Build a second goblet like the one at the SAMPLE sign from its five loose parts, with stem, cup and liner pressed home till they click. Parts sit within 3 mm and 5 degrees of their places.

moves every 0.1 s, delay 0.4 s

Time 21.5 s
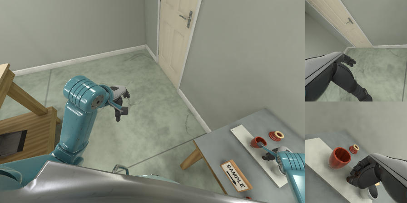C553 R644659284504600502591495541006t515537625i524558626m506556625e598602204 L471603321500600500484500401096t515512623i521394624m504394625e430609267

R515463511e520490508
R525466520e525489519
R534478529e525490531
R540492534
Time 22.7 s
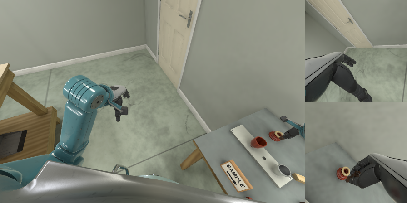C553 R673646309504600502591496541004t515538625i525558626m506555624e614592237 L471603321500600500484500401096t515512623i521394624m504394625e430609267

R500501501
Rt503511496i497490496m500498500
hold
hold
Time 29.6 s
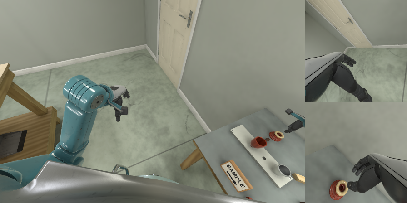C553 R684646316500600500591500541030t515524624i524569625m507569625e616584251 L471603321500600500484500401096t515512623i521394624m504394625e430609267

Ri500501501
Rt500496501i499506502m499497498
Rt500485502i497517503m499484486
Rt500473500i495526500m499476469
Rt500470498i492528497m500479460
Rt500478497i494519496m501493469
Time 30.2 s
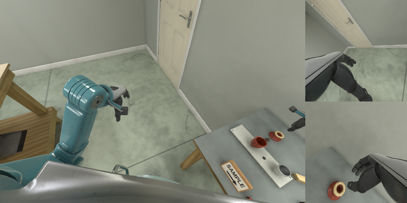C553 R684644316500600500591500542031t515523625i524571626m506568625e616584251 L471603321500600500484500401096t515512623i521394624m504394625e430609267

Ri496510497m501499481
Rt500496499m500500491
hold
Rt500502501i500498501
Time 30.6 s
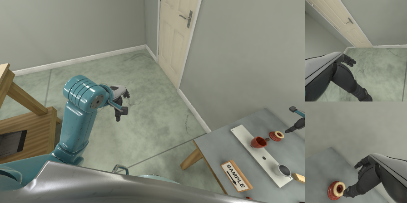C553 R684644316500600500591500542062t515495625i518600626m505543588e616584251 L471603321500600500484500401096t515512623i521394624m504394625e430609267

R498500499500496500500t500508501i500493501
R495500498500492499500t500512501i500488501
R491500497500487498500t500512500i500487500
R488501496499484498500t500512500i500488500
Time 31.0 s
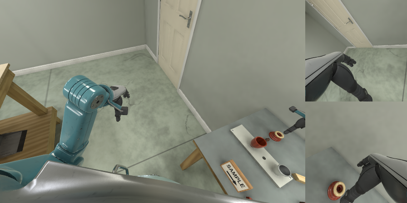C553 R684644316500600500591500542071t515488623i515605624m506543575e616584251 L471603321500600500484500401096t515512623i521394624m504394625e430609267

R487502495499482498500t500512500i500488500
R487502495499481497500t500514500i500487500
R487503495499481497500t500513500i500488500
R487503496499481498500t500510500i500489500e507497480
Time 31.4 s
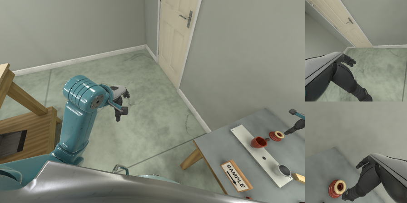C553 R681644315502600499584499554050t515502624i515590625m506543574e617586243 L471603321500600500484500401096t515512623i521394624m504394625e430609267

R487503495499481498500t500509500i500495500e508495481
R487504495499481498500t500502500i500496500e505496484
R487505495499481498500t500503500e504497487
R488505495499481498500i500497500
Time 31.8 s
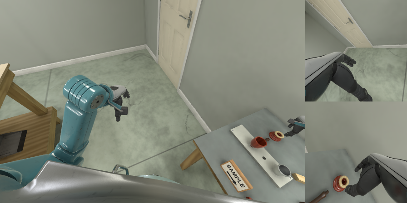C553 R675645313508600499563496577025t515519624i515574625m506543574e619587234 L471603321500600500484500401096t515512623i521394624m504394625e430609267

R488506495499481498500t501508498i501491498m500501498
R489506496499481498500t500502500i500498500m500501500
R489507496499481498500i499502500
R489508495499481498500i499504501
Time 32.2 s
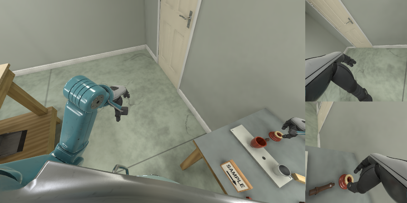C553 R670647311511599499542496591020t515522625i516570625m506543574e621586228 L471603321500600500484500401096t515512623i521394624m504394625e430609267

R490508495499481497500
R490508495499481497500t500499500
R490509496499480498500
R490510496499480498500
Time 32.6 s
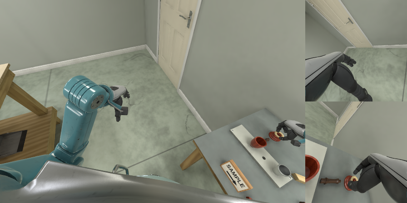C553 R666650310514599502515496599016t515525624i515568625m506544574e622585225 L471603321500600500484500401096t515512623i521394624m504394625e430609267

R491509496499482498500
R492509496499483497500
R494507498499486498500
R495505499499491499500
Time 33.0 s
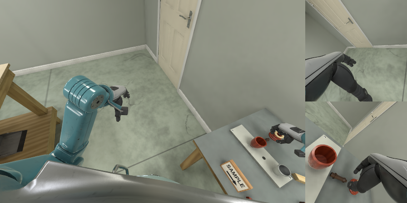C553 R661654308518598505483498598018t515524624i515569626m506544574e621585226 L471603321500600500484500401096t515512623i521394624m504394625e430609267

R498502499499495499500
R499501499500498500500
hold
hold
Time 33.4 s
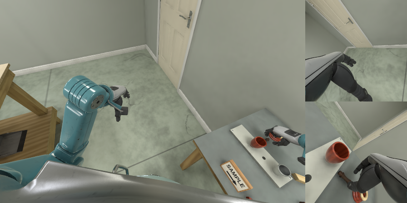C553 R658657307519598508464499593018t515524624i515569626m506544574e621586228 L471603321500600500484500401096t515512623i521394624m504394625e430609267

R503507501
R504515502
R504518503
R503516502
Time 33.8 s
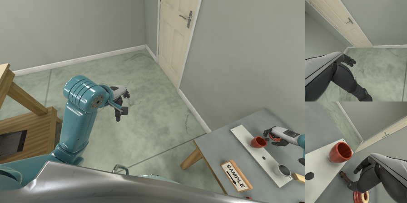C553 R658657306519598508462500592018t515524624i515569626m506544574e621586228 L471603321500600500484500401096t515512623i521394624m504394625e430609267

R502512501
R502509501
R501506501
hold
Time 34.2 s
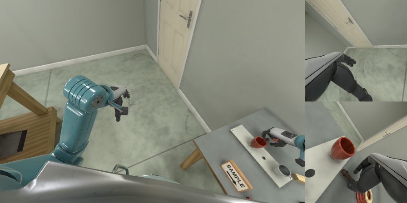C553 R659663307519598508462499592018t515524624i515569626m506544574e618588235 L471603321500600500484500401096t515512623i521394624m504394625e430609267

hold
Rt500501500
Rt500503500i500497500
Rt500505500i500494500
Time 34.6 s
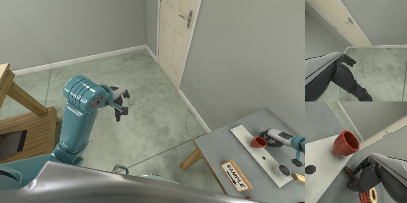C553 R660666308519598508462500592018t515524624i515569626m506544574e617588239 L471603321500600500484500401096t515512623i521394624m504394625e430609267

hold
Rt500505500i500493500
R500502499499499500500t500505500i501493500
Ri501493500
Rt500505500i501492499
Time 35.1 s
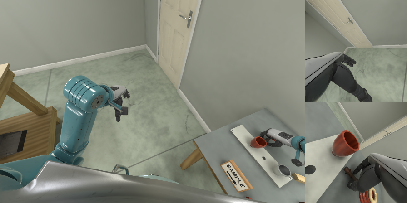C553 R660666308519598508462499592013t515527624i515566626m506544574e617588239 L471603321500600500484500401096t515512623i521394624m504394625e430609267

Rt500505500i501491499
Rt500505500i501492499
Rt500503499i501494498
Rt501507497i502490496m500500498
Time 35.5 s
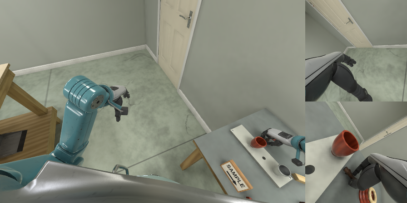C553 R660666308519598508461500592005t515532625i516560626m506544574e617587240 L471603321500600500484500401096t515512623i521394624m504394625e430609267

Rt501512496i502487495m500500497
R501501498500501500500
R502494496500506500500t501513496m500500497
R504488495499512500500m500500497
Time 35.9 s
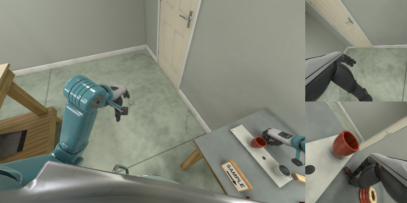C553 R660666308519598508461500592003t515533625i516557626m506544574e617587240 L471603321500600500484500401096t515512623i521394624m504394625e430609267

R503488494500516500500t501509497i502491497m500500497
R503492494500519500500t501506498i501494498m500500497
R503496495500519500500m500500497
R504498495501519500500t501508498i501493498m500500497
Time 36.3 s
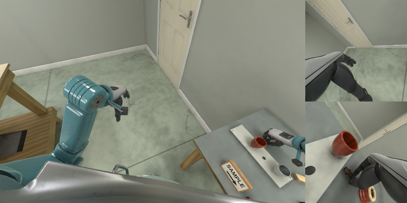C553 R661664306520598506469500595002t515534624i516557626m506544570e618588233 L471603321500600500484500401096t515512623i521394624m504394625e430609267

R504500494501519500500t501507498i501494498
R504500494500520500500
R504500495500520500500
R504500495500520500500
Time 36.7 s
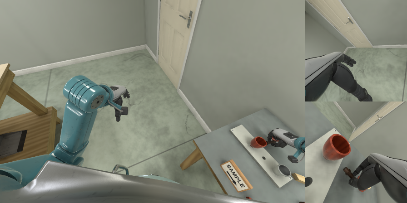C553 R662662304521598501496500600003t515533624i516557626m506544566e620587224 L471603321500600500484500401096t515512623i521394624m504394625e430609267

R505500494500519500500
R505500494500519500500
R504500494500520500500
R504500495500520500500
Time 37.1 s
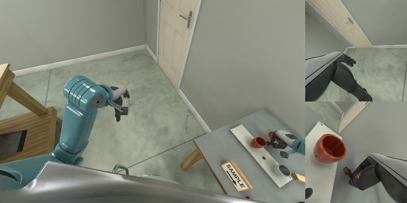C553 R664662301520598495525500597003t516533624i516557626m506544565e618590221 L471603321500600500484500401096t515512623i521394624m504394625e430609267

R505500495500519499500
R505500495500519499500
R504500494500519500500
R504500494500519500500
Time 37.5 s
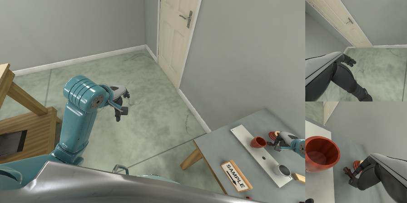C553 R666662298517598489552500586003t516533624i516557626m506544565e613594221 L471603321500600500484500401096t515512623i521394624m504394625e430609267

R504501494499520500500
R505502494499519500500m500500501
R505505494500518499500t501508498i501493498
R505509494500516499500t501506498i501494498
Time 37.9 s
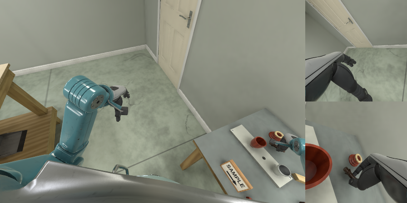C553 R668662295513598485576500565003t516533624i516557626m506544565e608598225 L471603321500600500484500401096t515512623i521394624m504394625e430609267

R503511496500512500500
R502510497500508500500
R501506499
hold
